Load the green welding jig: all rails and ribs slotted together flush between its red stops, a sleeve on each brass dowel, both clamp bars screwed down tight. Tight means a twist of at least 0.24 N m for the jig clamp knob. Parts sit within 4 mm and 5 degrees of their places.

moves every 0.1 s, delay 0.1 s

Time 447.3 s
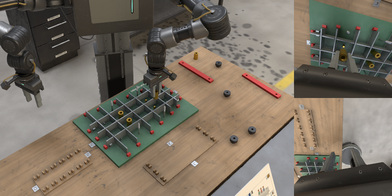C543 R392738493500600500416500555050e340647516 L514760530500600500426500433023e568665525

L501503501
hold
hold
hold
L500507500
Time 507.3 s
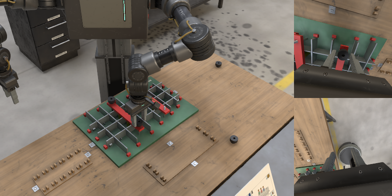C543 R367738499500600500428500569050e321649532 L498761492500600500426500433050e554663497

L562485496e557485523
L569494495e559492528
L572500495e557498532
L570499494e554496535
L570500495e550498537
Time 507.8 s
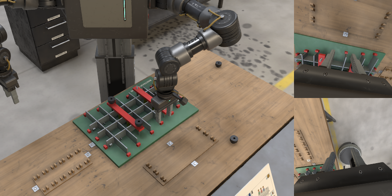C543 R368738499500600500428500569050e321649532 L530756490500600500426500433050e582658512

L569500496e545499538
L571500496e539499537
L571501495e533500535
L570500494e526500531
L571501495e523502529
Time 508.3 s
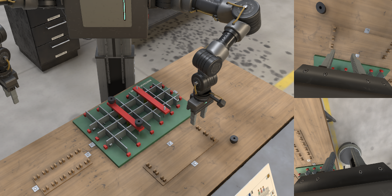C543 R368738499500600500428500569050e321649532 L565756487499600500426500433050e601658530

L568499495
L565501496e516508522
L554507497
L539513497
L522515497
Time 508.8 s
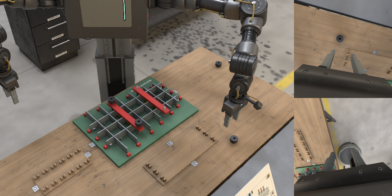C543 R368738499500600500428500569050e321649532 L596758485499600500426500433050e607661539

L509514499
L501508499
hold
hold
hold
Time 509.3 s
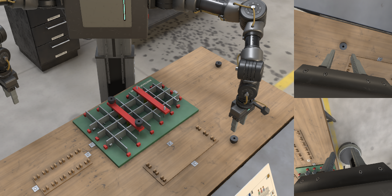C543 R368738499500600500428500569050e321649532 L600762485500600500426500433050e607663538

L500511500
L500523499
L500536499
L500540499
L501538500
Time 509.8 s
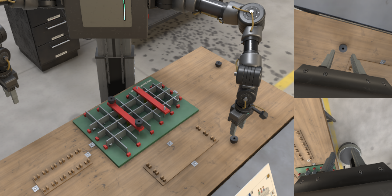C543 R367738499500600500428500569050e321649532 L600773484500600500426500433050e605670534

L500530499
L500521500
L499514500
L500508500
L500503500
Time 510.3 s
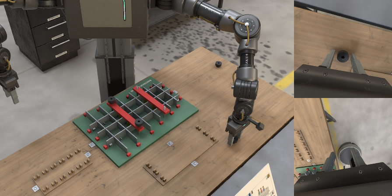C543 R368738499500600500428500569050e321649532 L600785484500600500426500433050e602676532

hold
L500499500500500500460
L500499500500500500460
L500499500500500500460
L500500500500500500463
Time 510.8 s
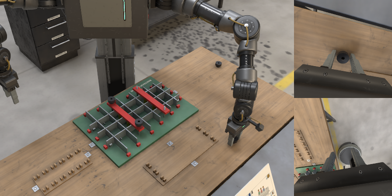C543 R368738499500600500428500569050e321649532 L600785484500600500426500433033e602676532

hold
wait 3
L500488500
L500473500
L500454500e509470511
L500444501
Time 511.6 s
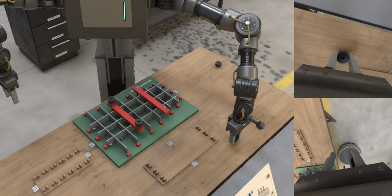C543 R368738499500600500428500569050e321649532 L601779484500600500426500433032e605671534

L500444501
L500455501
L500469500
L500480499
L500491500
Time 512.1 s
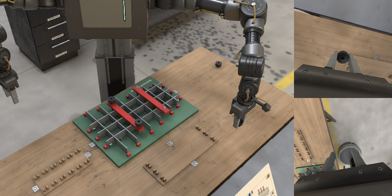C543 R368738499500600500428500569050e321649532 L600756484500600500426500433032e607660539

hold
hold
hold
B498500505
B493500518
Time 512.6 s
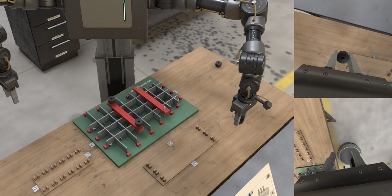C543 R368738498500600500427500569050e322649531 L601755485500600500426500432032e608660540

L501500502 B486500535
R503498502 L503500504 B480499547
B476499553
B476499551
B478500545
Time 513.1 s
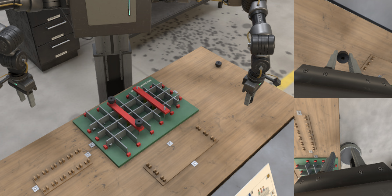C543 R390738493500600500416500554050e337649516 L621755526500600500441500419032e616660580

B484500532
B492500517
R498502498 L498500496
hold
hold
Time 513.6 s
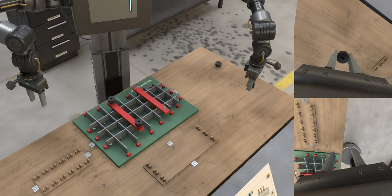C543 R395738493500600500413500549050e342649513 L624755538500600500446500416032e617660593

hold
R500498502
hold
hold
hold
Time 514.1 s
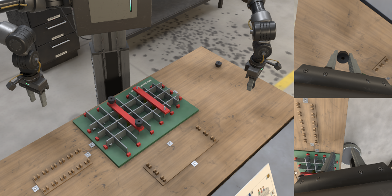C543 R396738493500600500412500548050e343649513 L625755539500600500446500416032e617660594

hold
hold
L498500501
L489499501
L476499502
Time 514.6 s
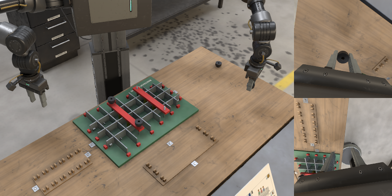C543 R396738493500600500412500548050e343649513 L623755539500600500446500416032e617660594

L458498502
L443497503
L434496505
L432496505e496496486
L432497505e492494477
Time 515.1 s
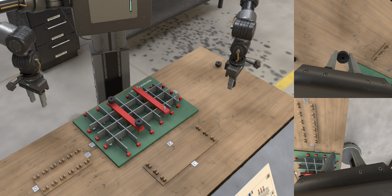C543 R396738493500600500412500548050e343649513 L596754541501600500446500416032e617660592

L431497504
L431498504
L431497504
L432497505e474496452
L432497505e467495447
